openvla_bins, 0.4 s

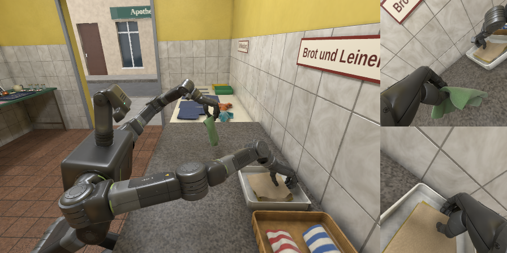R 399 246 812, 18 90 40, 98 -15 -12, 26, tips 15 26 124, 21 67 125, 4 67 125, -13 68 122, -28 70 109. L 129 -45 1024, 27 89 37, -95 19 23, 0, tips 15 -38 125, 22 -52 126, 4 -52 126, -13 -47 122, -27 -49 109. Base. Camera 604, -3 -91 -41

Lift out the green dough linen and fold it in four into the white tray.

136 123 126 128 131 119 70 128 128 128 128 128 128 128 128 128 128 128 128 128 128 128 128 128 128 128 128 128 1 128 128 128 128 128 128 128 128 128 128 128 128 128 128 128 128 128 128
